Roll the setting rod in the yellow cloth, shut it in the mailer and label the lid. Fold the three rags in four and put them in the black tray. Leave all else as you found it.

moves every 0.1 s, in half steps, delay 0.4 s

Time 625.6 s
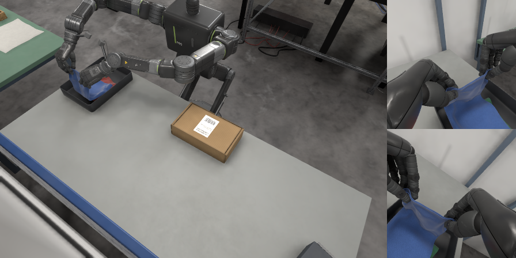C553 R355720498502597477450482416000t515539625i522550626m502548626r487547622l472549609e378681607 L376720484450580533573518566000t514458624i520445626m503449625r488453622l472451610e496687467

R524520532494500502500 L524520532495500504500
R521522532494500502500 L523520530495500504500
R520524530494498502500 L522522529495500504500
R520524527497498503500 L522524526497500505500
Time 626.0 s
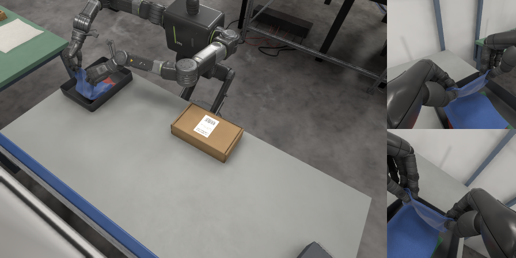C553 R360723505500596473450477417000t515539625i522550626m502548626r487547622l472549609e379685616 L381723490447580530572523565000t514458624i520445626m503449625r488453622l472451610e499690464

R516518523497500503500 L518520519
R513514515 L514514514498502501500
L509506508i499522490
R503502503 L505502503
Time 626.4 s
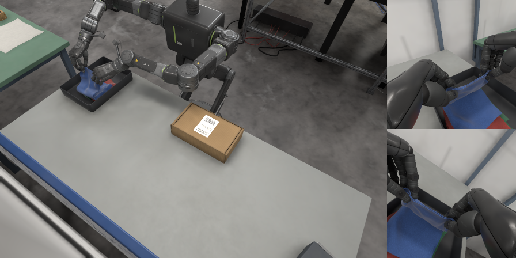C553 R364728511498595469451472417000t515539625i522550626m502548626r487547622l472549609e382690624 L385728497445579527571527565000t514458624i520445626m503449625r488453622l472451610e500696463

hold
hold
R503496500
hold
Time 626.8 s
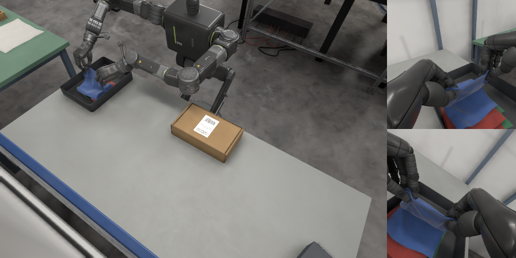C553 R366731514497595468451471418000t515539625i522550626m502548626r487547622l472549609e384693628 L387731500444578527571529564000t515458624i520445627m503449625r488453622l472451610e501700463

R505502503498500501500 L505500503498500501500
R506508508497500503500 L505502506497500503500
R509518511495500504500 L509508511494500502500
R510522512494500502500 L510510512491502502500
R512526514494500502500 L509512514491502502500
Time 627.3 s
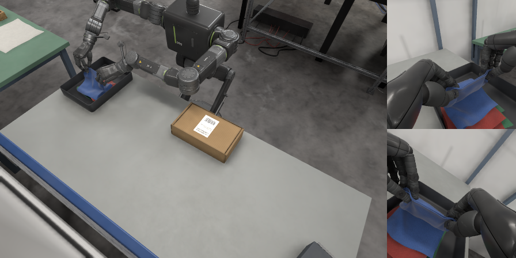C553 R366731514497595468451471418000t515539625i522550626m502548626r487547622l472549609e384693628 L387732500444578527571529564000t516458624i523446627m504449625r488453622l472451610e501700463

R510526512494500505500 L509514514491502502500e494502505
R509526511494500505500 L509516514491502502500e494504505
R509528511494500502500 L509514511490502501500
R509528508494498502500 L506516510490502501500
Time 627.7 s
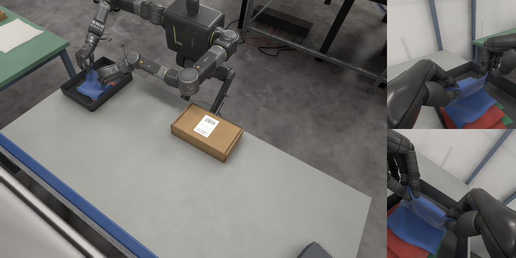C553 R367735516495594465451468419000t515539625i522550626m502548626r487547622l472549609e385694631 L388733502443579524571532562000t516458624i523446627m504449625r488453622l472451610e501702463

R509528508495500504500 L505516509490500501500
R506524508495500504500 L504516507493500501500
R507516505 L502508506494500500500e496518508
R504508502 L503504503
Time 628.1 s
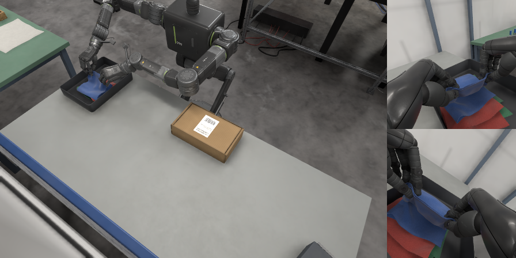C553 R369741518493592461452463420000t515539625i522550626m502548626r487547622l472549609e387696634 L389737504443580519572537559000t516458624i523446627m504449625r488453622l472451610e500703464

R503502500 L504500502498500501500
hold
hold
hold
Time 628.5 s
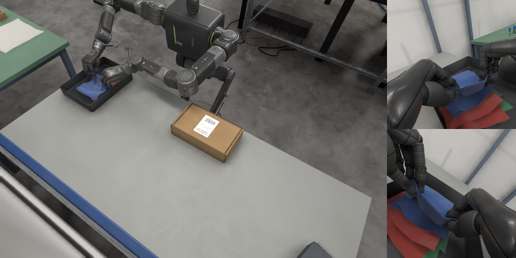C553 R369746519491591458453459421000t515539625i522550626m502548626r487547622l472549609e388697636 L390741505443581515572540557000t516458624i523446627m504449625r488453622l472451610e499706465

hold
Rt504530485i497483492m502493495r500502500l499502500 Lt503472486i496518492m501507497r499498500l500498500
Rt502511495i499501500m501507500r500508500l498509501 Lt501491495i498502498m500494500r499492500l497489501
Rt500485500i500520501m501524500r499522501l498526501 L503496500t499518500i499486500m500482501r499475502l498475501
Rt500473501i499526500m500527500r500531501l500528500 Lt501527501i502477499m501477501r500473501l499472500
Rt500469501i499524499m501521500r500523500l502522499 Lt500532501i500475499m501482500r500481500l502479499
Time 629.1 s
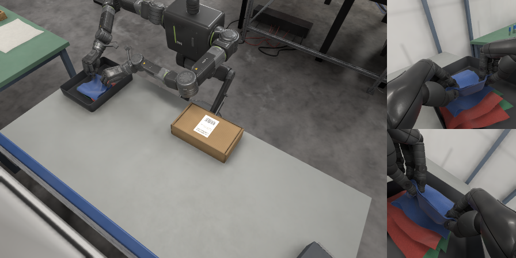C553 R370747519491591459453460421000t515539625i522550626m502548626r487547622l472549609e388697635 L390741505442581514572541557000t516458624i523446627m504449625r488453622l472451610e499707465

R503496500t500483500i499515498m501513499r501511499 Lt500518500i500485499m500486499r501492498
Rt500496499i500505499r501504499l501505499 Lt500506499i500495499r501494499l502495499
hold
Rm500501500 Lt500499500i500501500m500499500
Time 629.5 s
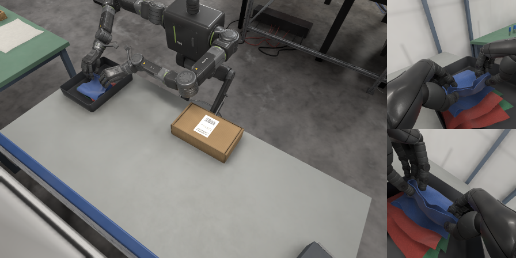C553 R369747519491591459453460421021t515530624i522565627m503567626r486567623l470571611e388697635 L390741505442580514572541557020t515469624i521435626m504434626r486432623l470429611e499707465

hold
hold
R503496500
R504494502 L504496502
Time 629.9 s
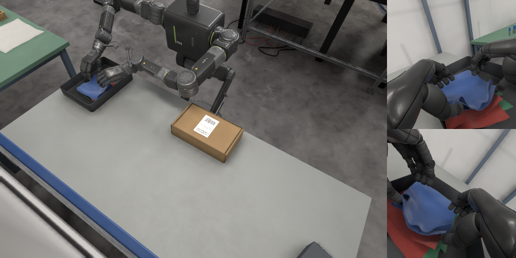C553 R369746519491591459453460421051t515514624i521579625m504580625r488579622l472582609e388697635 L390741505442580514572541557051t515486624i521420625m504420625r488422622l472418609e499707465

hold
R504494502
L503496500
hold
hold
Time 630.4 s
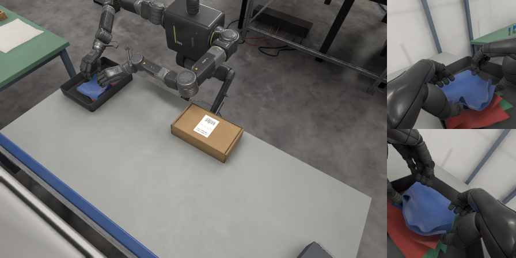C553 R370746519491591458453460421050t515514624i521579625m504580625r488580622l472582609e388697636 L390741506442581514572541556050t515486624i521421625m504421625r488421622l472418609e499707465

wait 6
R502498506 L507498505
R505498512 L514498507
R508496519 L522498510
R509496524498500501500 L526496512
R509496526 L527496514
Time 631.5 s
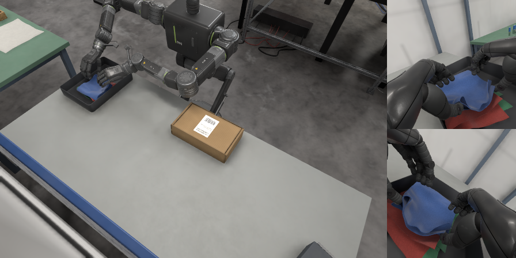C553 R370746520491591458453460421050t515514624i521579625m504580625r488580622l472582609e389697636 L390740506442580514572541557050t515486624i521421625m504421625r488421622l472418609e500707465

R509496526 L527496514
R511494525 L526496515e503494495
R509492524 L526494512
R508492519 L522494510
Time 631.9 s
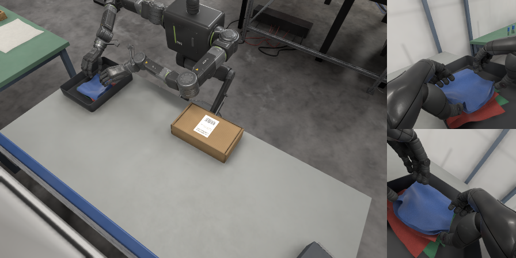C553 R371746523491590458453459422050t515514624i521579625m504580625r488580622l472582609e391698640 L393740508442580514572541557050t515486624i521421625m504421625r488420622l472418609e501707464

R506492513 L516494507
hold
hold
hold
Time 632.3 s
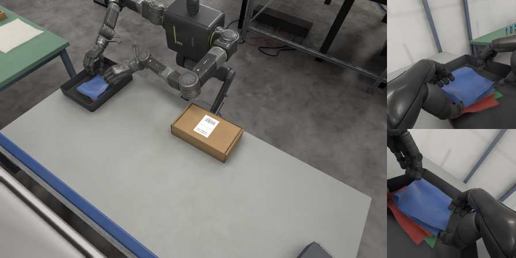C553 R372745529491590458453459422050t515514624i521579625m504580625r488580622l472582609e396699645 L399740511442580514571541556050t515486624i521421625m504421625r488420622l472418609e502707463

R503498500 L503498500
L503498500500502500500t500497500i500503500m500502500r500503500l500502500
L503496500497506497500t500491500i500508500m500508500r500509500l500508500
L500496500495510494500t500497500i500501500m500501500r500505500l500506500
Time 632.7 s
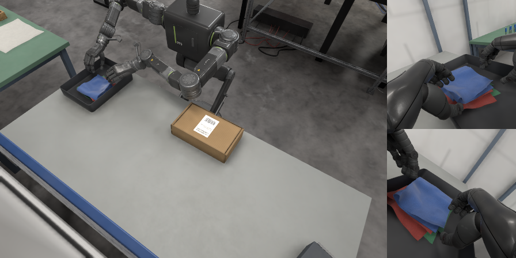C553 R373744530491590458453459422050t515514624i521579625m504580625r488580622l472582609e398700647 L400739512442580514571541557050t515486624i521421625m504421625r488420622l472418609e503707463

L497494500489516491500t501487498i500506499m500503499r500504500l500506500
L496494501487520488500t500498500i500503500m500503500r500503500l500502500
L496494501486522486500t500497500r500504500l500505500
L496494501484524487500t499500501i500503501e493448504
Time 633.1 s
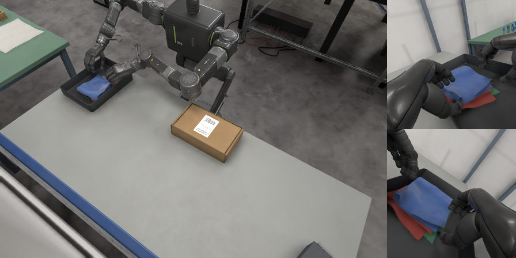C553 R373744531491590458453459422050t515514624i521579625m504580625r488580622l472582609e398700647 L401739512444582515574541554041t515481624i521425625m504425625r488426622l472422609e503706463

Re501502502 L496494501484524487500t499501500i500501500
L496494501486522486500t500489498i500506499m500503500
L497496503486522486500t500499500i500502500m500502500
L496494501486524486500t500496500i500503500m500501500
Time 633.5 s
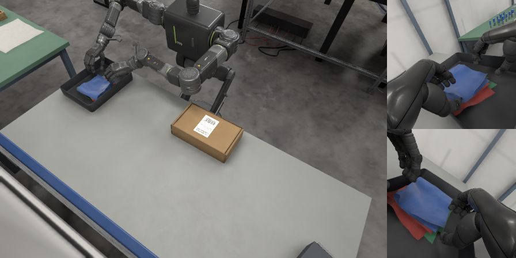C553 R373744531491590458453459422050t515514624i521579625m504580625r488580622l472582609e398700647 L399739512454588514584538539033t516477624i521429625m504428625r488430622l472427609e502699462

L496496501486524486500t501491498i500506499m500503499e489458515
L496496501486522486500t500503500i500499500m500501500e486478514
L496496501484522487500t500504501e485494513
L496496501484524487500e485498513
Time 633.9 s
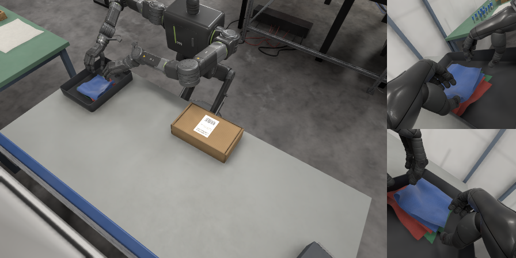C553 R373744530491590458453459422050t515514624i521579625m504580625r488580622l472582609e398700647 L399738512465593511592532520025t515471624i521433625m504430625r488431622l472429609e501688463

L496496501486524486500e483502514
L496496501486524486500t500501500e483506514
L497498503486522486500e479518515
L496498501484522487500e477524516
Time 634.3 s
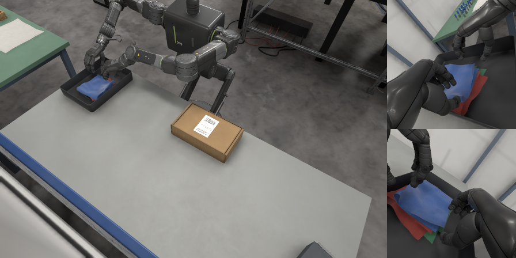C553 R373744530491590458453459422050t515514624i521579625m504580625r488580622l472582609e398700647 L398738512476597506597524501026t515473624i521432625m504432625r488431622l472429609e498683466

L496506501484524487500e476530518
L494510500484524487500e474528522
L494516500486524486500
L496520501487522488500
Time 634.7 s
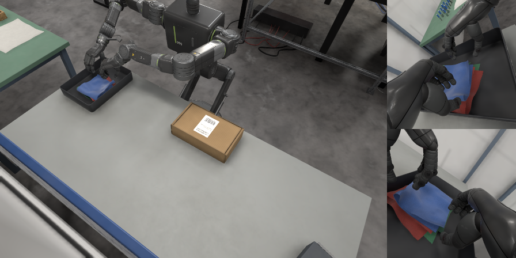C553 R373744530491590458453459422050t515514624i521579625m504580625r488580622l472582609e398700647 L397738512487599499598513483028t515474624i521432625m504432625r488431622l472429609e495684468

L499528498489516491500
L499530496492510494500
L499528496
L502524499
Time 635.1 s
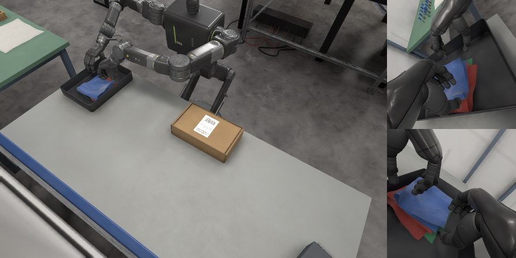C553 R373744530491590458453459422050t515514624i521579625m504580625r488580622l472582609e398700647 L395741512496599489594500466028t515475624i521432625m504432625r488431622l472429609e491690472

L502514499e501518502
hold
hold
hold
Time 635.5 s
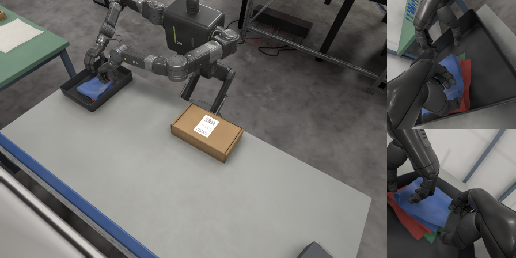C553 R373744530491590458453459422050t515514624i521579625m504580625r488580622l472582609e398700647 L395747512499599485591495460028t515475624i521432625m504432625r488431622l472429609e488692475

hold
hold
hold
L502498499
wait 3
L503500500t500495500i500505500m500504500r500506500l500505500
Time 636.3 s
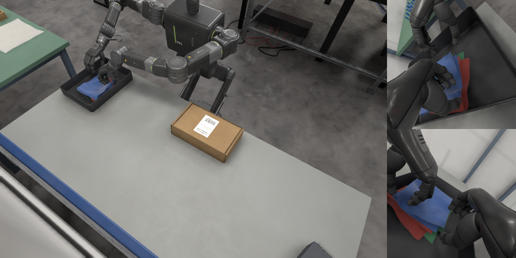C553 R373744530491590458453459422050t515514624i521579625m504580625r488580622l472582609e398700647 L395749511499599485592495460028t515475624i521432625m504432625r488431622l472429609e488695475

hold
L503500500i500505500m500504500r500506500l500505500
Lt500496500i500505500m500504500r500506500l500506500
Lt500496500i500505500m500504500r500506500
Li500505500m500504500r500506500l500506500
Lt500496500i500505500m500505500r500506500l500506500
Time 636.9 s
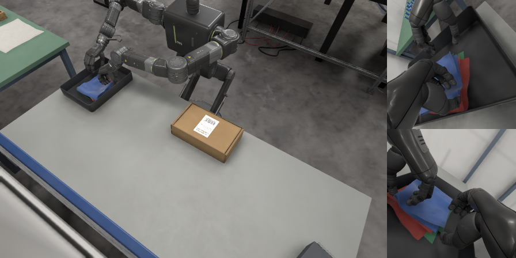C553 R373744530491590458453459422050t515514624i521579625m504580625r488580622l472582609e398700647 L395749511499599485591495460022t515471624i521435625m504434625r488435622l472433609e488695475

Lt500496500i500505500m500505500r500506500l500506500
Lt500495500i500506500m500505500r500506499l501506500
Lt500495500i500506500m500505500r500506499l501506500
Lt500494499i500507499m500505500r500506500l500506500
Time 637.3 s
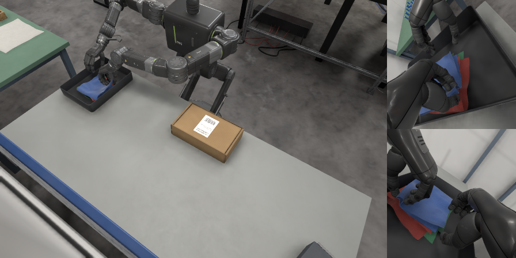C553 R373744530491590458453459422050t515514624i521579625m504580625r488580622l472582609e398700647 L395749511499599485592495460013t515467624i521440625m504439625r488442622l472439609e488695475

Lt500493499i500508498m500505500
Lt501492499m500505500
Lt501497499m500506499
Lt502495499i499502499m500502499
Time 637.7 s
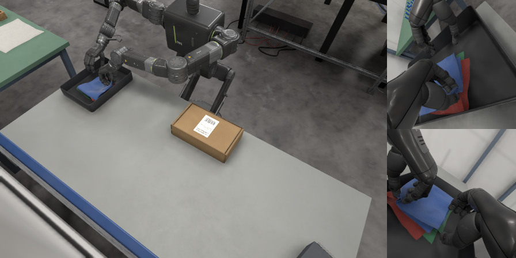C553 R373744530491590458453459422050t515514624i521579625m504580625r488580622l472582609e398700647 L395749511499599485592495460005t515465625i521445626m504444625r488449621l472446610e488695475

Lt503482494i498509497m501505497
Lt504470488i498515494m501507496
Lt506463482i498520491m501510495
hold
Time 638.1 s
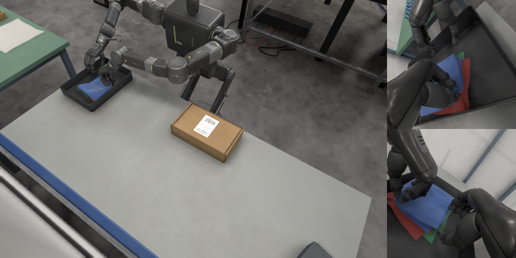C553 R373744530491590458453459422050t515514624i521579625m504580625r488580622l472582609e398700647 L395749511499599485591495460001t514464626i522448626m504448626r488453622l472451610e488695475

L502496499501500502500
L502490499506498500500
L500484497508494501500i498520491
L500480497513492500500
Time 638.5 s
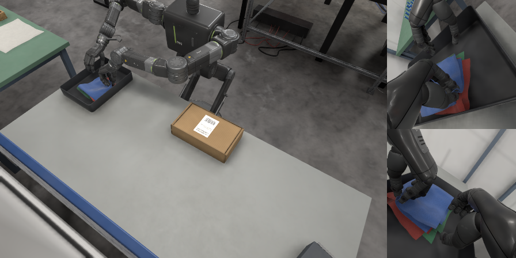C553 R373744530491590458453459422050t515514624i521579625m504580625r488580622l472582609e398700647 L395749511499599485591495460000t514462625i523450626m504449626r488453622l472451609e488695475

L499476496514492501500
L499474496516492500500t506464483
L498476494514492501500
L496476495513492500500
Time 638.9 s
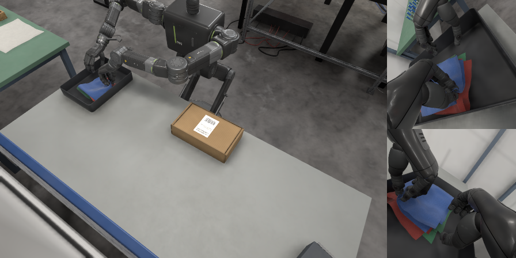C553 R373744530491590458453459422050t515514624i521579625m504580625r488580622l472582609e398700647 L394748511499599488592496461000t513462625i521449626m504449626r488453622l472451609e488695474

L496476495513494500500
L496476495513494500500m501511494
L496480493511494501500
L499484493508494501500
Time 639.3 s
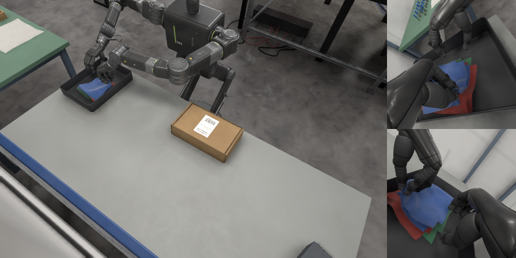C553 R373744530491590458453459422050t515514624i521579625m504580625r488580622l472582609e398700647 L394743511499600499594500467000t513462625i521449626m504448626r488453622l472451609e490695473

L499490496
L502494499
hold
hold
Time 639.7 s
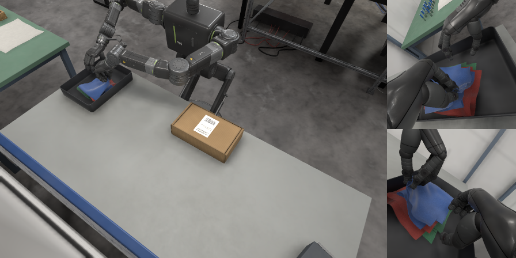C553 R373744530491590458453459422050t515514624i521579625m504580625r488580622l472582609e398700647 L392739510499600507596503471000t513462625i521449626m504448626r488453622l472451609e490696473

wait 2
R510498499499502498500t500504500i500497500m500497500r500497500l500496500
R517500499495506494500t500505500i500495500m500495500r500495500l500494500
R526502499489510491500t500505500i500495500m500495500r500495500
R531504497488514489500t500504500i500495500m500495500r500495500l500494500
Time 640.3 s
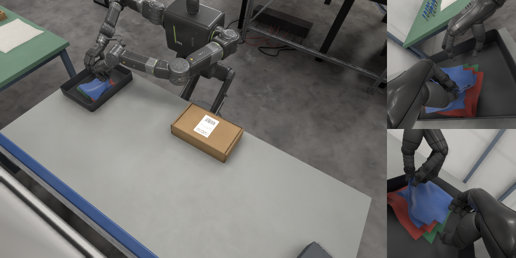C553 R373744530491590458453459422050t515514624i521579625m504580625r488580622l472582609e398700647 L392738509499600509596504473000t513462625i521449626m505448626r488453622l472451609e490696473

R533504496485516489500t500504500i500495500m500495500r500495500
R530504493485514489500
R528506490487514488500t500501500i500499500m500499500e496504498
R528508487488512489500t501508499i500496499m500498499e488496489
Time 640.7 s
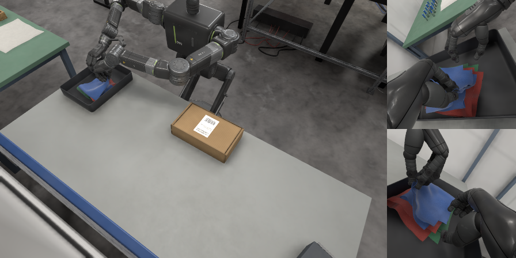C553 R376745530493589454448458426041t515519624i521575625m504575625r488575622l472577609e399701648 L392738509499600509596504473000t513462625i521449626m505448626r488453622l472451609e490696473

R527510485489510491500t500499500i500499500m500499500e484494484
R523510484491510492500t500505499i500497499m500498499e481496477
R520510480492508494500t499498501i500502501m500500501e473488468
R520512480493508495500e467480467
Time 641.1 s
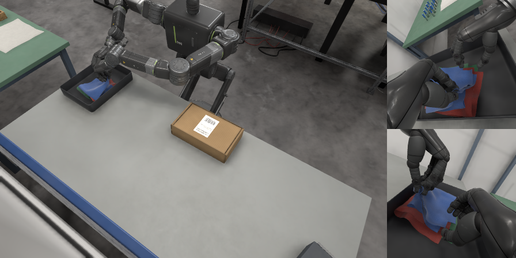C553 R382746528495584446436456437034t515522624i521571625m504571625r488571622l472573609e399705648 L392738509499600509596504473000t513462625i521449626m505448626r488453622l472451609e490696473

R517512483495506494500e472480466
R512510487496504495500t500499500e477484472
hold
hold
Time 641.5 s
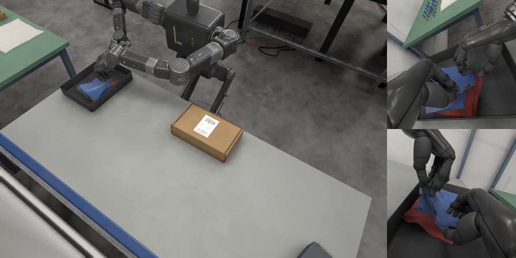C553 R386748525496581441430455444030t515525624i521569625m504570625r488571622l472573609e395703643 L392738509499600509596504473000t513462625i521449626m505448626r488453622l472451609e490696473

R503496500
hold
hold
hold
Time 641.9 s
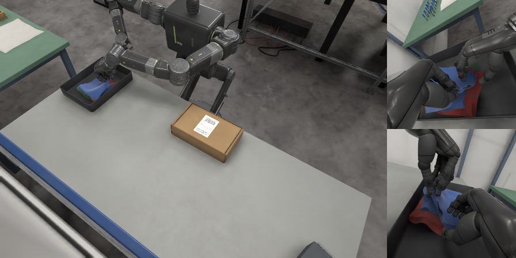C553 R388750522496580439428456447032t515523624i521571626m504570626r488571622l472573609e390699637 L392738509499600509596503473000t513462625i521449626m505448626r488453622l472451609e490696473

R505498496 L503498500504498505500
R506498495 L504496499506496510500
R509498492 L505496496510494515500
R512496490 L505494496513492518500
R511496488 L505496496514492520500e528516477
R507498489 L506496498512492521500
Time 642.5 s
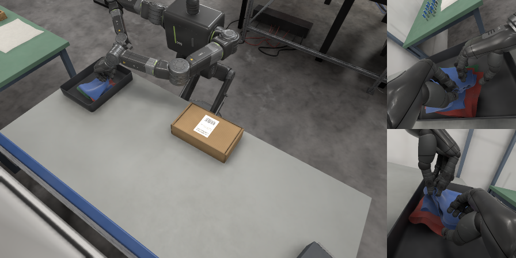C553 R388750522496579439428456447032t515523624i521571626m504570626r488571622l472573609e389699637 L392738509499600509596504473000t513462625i521449626m505448626r488453622l472451609e490696472

R501498489 L506496498510494518500
R498498486 L504496499509494514500
R496496483e492496481 L503496500509496511500
R495496481e493498482 L503496500508496509500
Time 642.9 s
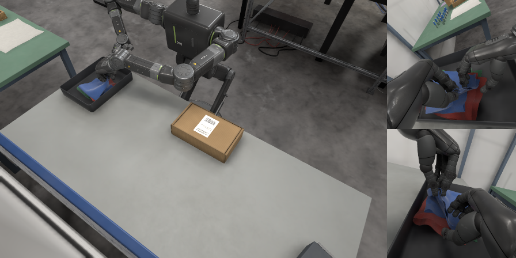C553 R390750520496579439428456447032t515523624i521571626m504570626r488571622l472573609e387697633 L392737509485597517596518479000t513462625i521449626m505448626r488453622l472451609e496700467

R494496487e497500490 L504498499505496509500
R495496494e500502500 L504496499504498507500
R491494502 L504500502
R488494507 L501498502
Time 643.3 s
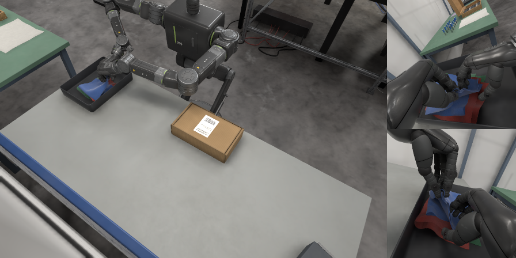C553 R389750517496579439428456446032t515523624i521571626m504570626r488571622l472573609e384695629 L392736509474594523594530484000t513462625i521449626m505448626r488453622l472451609e500703464

R485494510 L498496501
R486496512
R486496512 L500498503
R489494512
